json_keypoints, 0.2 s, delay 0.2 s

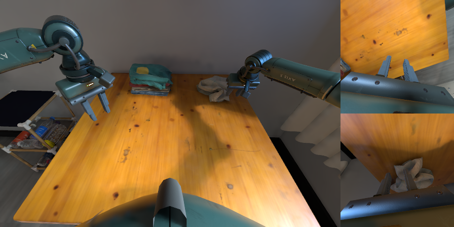R 652 -294 819, 41 -1 -91, 4 100 1, 34. L 419 211 919, 0 1 -100, -77 64 0, 34. Base. Head 0 44. Camera 111 0 1211, 72 0 -69, 0 -100 0
{"right": {"points": [602.7, -292.8, 928.4, 650.8, -321.1, 818.8, 652.9, -266.9, 819.1]}, "left": {"points": [418.8, 210.2, 1039.2, 398.1, 228.1, 919.3, 439.4, 193.6, 919.1]}, "base": [0.0, 0.0, 0.000], "head": [-0.002, 0.768]}

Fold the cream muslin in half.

{"right": {"points": [613.9, -292.9, 912.5, 662.1, -318.8, 802.9, 664.1, -269.6, 803.2]}, "left": {"points": [418.9, 210.3, 1039.1, 398.2, 228.1, 919.2, 439.5, 193.6, 919.0]}, "base": [-0.1, 0.2, 0.000], "head": [0.001, 0.768]}
